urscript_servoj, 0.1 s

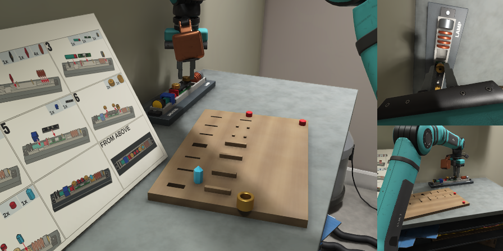R joints 25 31 72 0 78 -153, 868 -376 68, 0 0 -100, -78 -62 0, 20. Camera 218 395 358, 58 -71 -40, -77 -64 1
servoj([0.4356, 0.5330, 1.2500, -0.0010, 1.3543, -2.6750])
rq_move(208)

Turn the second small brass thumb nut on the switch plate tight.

servoj([0.4359, 0.5335, 1.2490, 0.0005, 1.3567, -2.0793])
rq_move(216)
